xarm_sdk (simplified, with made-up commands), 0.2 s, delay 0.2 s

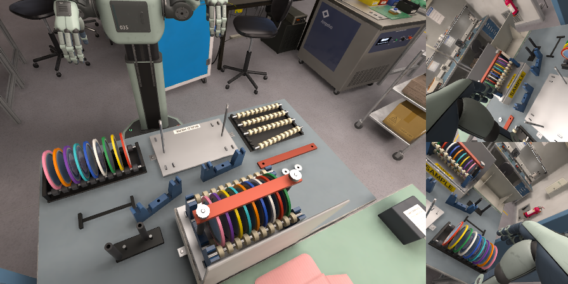R 518 -100 375, 0 0 -100, 100 0 0, 81, tips 13 -10 103, 18 89 104, 3 90 105, -11 90 102. L 495 266 437, 0 0 -100, -100 0 0, 81, tips 13 10 103, 18 -89 104, 3 -89 105, -11 -90 102. Base. Camera 1166 128 734, -61 18 -77, 17 98 9
right.set_servo_cartesian([518.5, -100.2, 375.4, -179.8, 0.0, 90.0])
right.set_gripper_position(850)
right.move_thumb(12.5, -10.3, 103.3)
right.move_index(17.8, 89.0, 104.3)
right.move_middle(3.3, 89.6, 105.3)
right.move_ring(-10.6, 89.9, 102.2)
left.set_servo_cartesian([495.3, 266.5, 437.4, 179.8, 0.0, -90.0])
left.set_gripper_position(850)
left.move_thumb(12.6, 10.3, 103.3)
left.move_index(17.7, -89.0, 104.3)
left.move_middle(3.4, -89.5, 105.3)
left.move_ring(-10.6, -90.1, 102.1)
base.move(0.0, 0.0, 0.0)

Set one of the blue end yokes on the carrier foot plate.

right.set_servo_cartesian([517.4, -99.0, 376.1, -179.9, 0.0, 90.0])
left.set_servo_cartesian([493.8, 267.6, 437.8, 179.9, 0.0, -90.0])
base.move(88.9, 19.2, 5.0)
